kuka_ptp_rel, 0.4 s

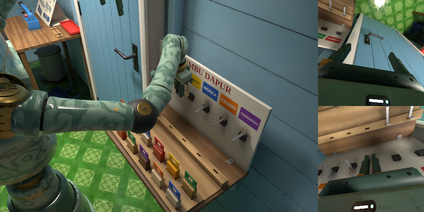R joints 76 25 -58 73 100 -120 79, 606 -193 200, 19 0 -98, 0 100 0, 9. L joints 131 25 -104 79 150 -122 102, 522 164 445, 18 14 -97, -16 98 11, 110. Torso joints 381. Base. Camera 98 -777 780, 44 63 -64, 82 -57 0

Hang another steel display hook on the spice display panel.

R: PTP_REL {A1 1.16, A2 -3.41, A3 0.74, A4 -7.92, A5 -3.25, A6 2.68, A7 -5.69}
R: GRIP(0.0)
